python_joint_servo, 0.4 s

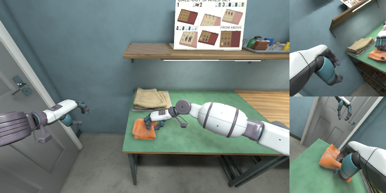R joints 86 48 -78 100 105 -41 -51, 671 -49 807, 4 26 -96, 12 96 27, 22, tips 23 40 151, 30 80 153, 6 84 153. L joints 69 91 -58 137 24 -33 65, 604 321 983, 40 -12 -91, -87 26 -41, 36, tips 22 -30 153, 30 -86 154, 6 -87 154. Torso joints 434. Base. Head 0 37. Camera 224 0 1402, 80 0 -60, 0 -100 0
right.servo_j([1.506, 0.835, -1.361, 1.753, 1.840, -0.709, -0.884])
right.gripper.move(0.022)
right.move_thumb(0.023, 0.040, 0.151)
right.move_index(0.030, 0.080, 0.153)
right.move_middle(0.006, 0.084, 0.153)
left.servo_j([1.206, 1.588, -1.006, 2.385, 0.425, -0.575, 1.138])
left.gripper.move(0.036)
left.move_thumb(0.022, -0.030, 0.153)
left.move_index(0.030, -0.086, 0.154)
left.move_middle(0.006, -0.087, 0.154)
torso.move(0.434)
base.move(0.000, 0.000, 0.000)
head.move(0.000, 0.648)

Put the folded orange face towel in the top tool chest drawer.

right.servo_j([1.495, 0.828, -1.352, 1.746, 1.851, -0.703, -0.899])
right.gripper.move(0.002)
right.move_thumb(0.023, 0.046, 0.151)
right.move_index(0.030, 0.075, 0.152)
right.move_middle(0.006, 0.080, 0.153)
left.move_middle(0.005, -0.087, 0.154)
